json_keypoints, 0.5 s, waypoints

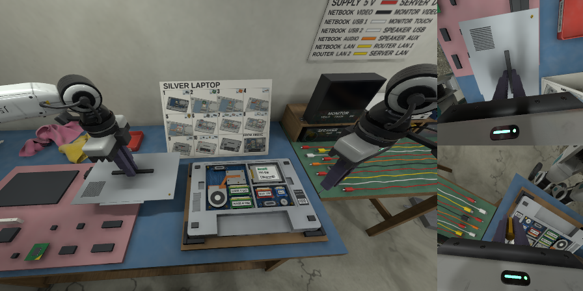R 381 -298 963, 0 0 -100, -41 91 0, 17. L 453 275 921, 1 -1 -100, 100 5 0, 11. Base. Head 0 45. Camera 152 0 1332, 71 0 -71, 0 -100 0
{"right": {"points": [381.4, -297.7, 1083.4, 388.6, -314.8, 963.4, 373.5, -281.1, 963.4]}, "left": {"points": [452.5, 276.0, 1041.5, 468.8, 275.8, 921.5, 437.4, 274.1, 921.4]}, "base": [0.0, 0.0, 0.000], "head": [-0.001, 0.785]}

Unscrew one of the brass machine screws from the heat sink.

{"right": {"points": [392.1, -308.2, 1083.5, 385.1, -316.4, 963.6, 398.5, -301.6, 963.4]}, "left": {"points": [452.7, 419.7, 1041.1, 462.9, 420.1, 921.1, 442.9, 419.0, 921.1]}, "base": [0.0, -0.1, 0.000], "head": [-0.002, 0.785]}
